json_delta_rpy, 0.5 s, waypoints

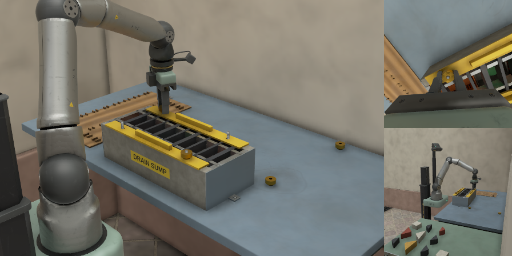R 495 176 125, -1 0 -100, -39 -92 0, 27. Base. Camera -528 -1011 777, 63 65 -42, 72 -70 -2

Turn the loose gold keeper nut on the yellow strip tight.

{"arm": {"position": {"x": 0.1, "y": 0.6, "z": -0.7}, "rotation": {"roll": 0.0, "pitch": 0.0, "yaw": -45.6}, "grip": 0.00}, "base": {"forward": 0.0, "left": 0.6, "turn_left": 0.0}}
